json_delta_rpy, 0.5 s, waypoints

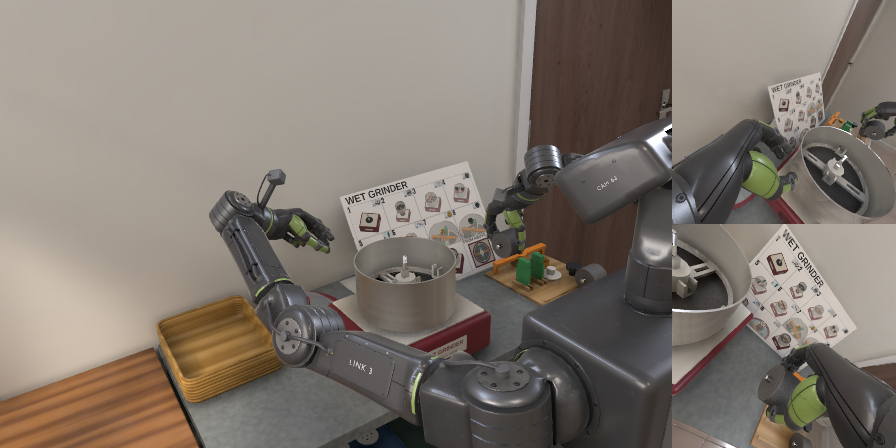R 477 -241 204, -5 -17 -98, 100 0 -5, 51, tips 16 13 125, 25 79 125, 7 79 125, -10 42 56, -22 42 51. L 618 136 264, -40 -62 -67, -84 54 1, 26, tips 15 -26 124, 24 -67 125, 6 -68 125, -10 -40 66, -21 -39 59. Base. Camera -290 590 748, 81 -43 -40, -50 -86 -8

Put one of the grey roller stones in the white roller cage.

{"right": {"position": {"x": 33.8, "y": 173.8, "z": 80.4}, "rotation": {"roll": -0.5, "pitch": 0.0, "yaw": 0.9}, "grip": 0.38, "thumb": {"thumb_x": 3.6, "thumb_y": 44.7, "thumb_z": -14.2}, "index": {"index_x": -2.6, "index_y": -23.6, "index_z": -5.1}, "middle": {"middle_x": -1.1, "middle_y": -23.6, "middle_z": -7.2}, "ring": {"ring_x": -0.1, "ring_y": 0.3, "ring_z": -0.3}, "little": {"little_x": 0.3, "little_y": 0.0, "little_z": -0.1}}, "left": {"position": {"x": -0.2, "y": 1.0, "z": 0.0}, "index": {"index_x": 0.0, "index_y": -0.3, "index_z": 0.1}, "middle": {"middle_x": 0.0, "middle_y": 0.1, "middle_z": 0.0}, "ring": {"ring_x": 0.0, "ring_y": 0.1, "ring_z": 0.0}, "little": {"little_x": 0.2, "little_y": -0.6, "little_z": -0.7}}}
